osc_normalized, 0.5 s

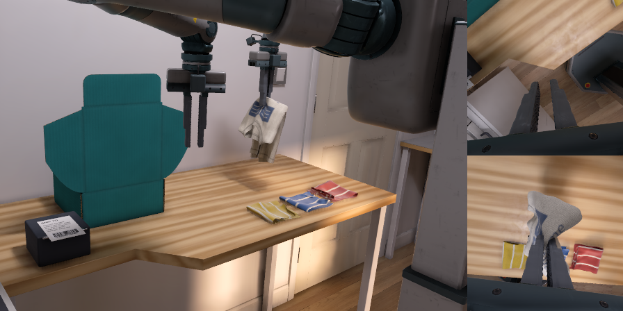R 637 -168 311, 0 0 -100, -9 -100 0, 7. L 398 302 285, 0 0 -100, -50 -87 0, 18. Base. Camera -420 916 547, 71 -65 -27, -66 -75 6

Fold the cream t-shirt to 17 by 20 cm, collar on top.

[0.000, 0.000, 0.007, 0.000, 0.000, 0.000, 0.94, -0.001, -0.001, 0.006, 0.000, 0.000, 0.000, 0.72, 0.000, 0.000, 0.000]
